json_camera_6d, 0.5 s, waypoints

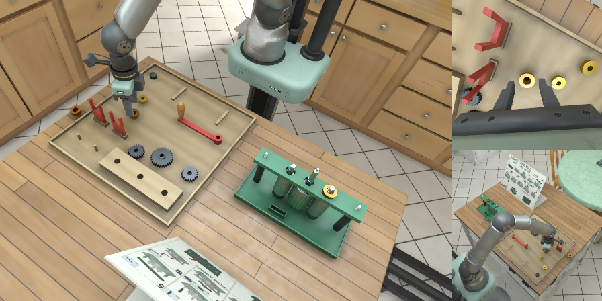R -275 -131 880, -11 58 81, 4 -81 59, 43. Base. Camera 718, 10 -58 -81
{"arm": {"position": [-0.275, -0.131, 0.880], "rotation": [-0.993, -0.100, -0.062, 0.045, -0.808, 0.588], "gripper": 0.043}, "base": [0.000, 0.000, 0.000]}

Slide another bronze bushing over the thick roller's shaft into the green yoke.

{"arm": {"position": [-0.276, -0.117, 0.900], "rotation": [-0.993, -0.100, -0.061, 0.045, -0.808, 0.587], "gripper": 0.043}, "base": [0.000, 0.000, 0.000]}
